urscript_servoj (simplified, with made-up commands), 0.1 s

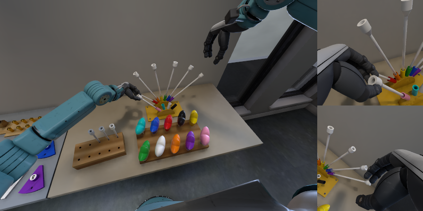R joints 113 64 -83 112 78 -83 48, 489 -300 422, 0 0 -100, 100 0 0, 36, tips 15 21 124, 24 72 125, 7 73 125. L joints 60 21 -63 86 41 -49 72, 583 -16 200, 1 -62 -78, -100 0 0, 12, tips 15 -32 124, 24 -59 125, 6 -57 125. Torso joints 371. Base. Head -13 48. Camera 124 -18 626, 65 -15 -74, -23 -97 0
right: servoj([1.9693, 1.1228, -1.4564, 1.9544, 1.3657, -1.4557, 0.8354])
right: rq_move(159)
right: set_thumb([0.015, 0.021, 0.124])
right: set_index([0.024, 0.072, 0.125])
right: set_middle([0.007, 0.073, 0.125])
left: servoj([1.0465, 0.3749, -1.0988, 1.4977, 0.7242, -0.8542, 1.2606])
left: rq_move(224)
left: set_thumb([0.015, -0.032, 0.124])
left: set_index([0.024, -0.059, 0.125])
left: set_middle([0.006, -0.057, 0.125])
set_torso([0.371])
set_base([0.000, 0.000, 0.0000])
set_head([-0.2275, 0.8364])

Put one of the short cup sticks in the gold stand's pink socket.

right: set_middle([0.007, 0.072, 0.125])
left: servoj([1.0396, 0.3643, -1.1014, 1.4902, 0.7109, -0.8494, 1.2662])
left: rq_move(255)
left: set_thumb([0.016, -0.045, 0.120])
left: set_index([0.023, -0.053, 0.123])
left: set_middle([0.006, -0.050, 0.122])
set_base([0.000, 0.000, 0.0004])
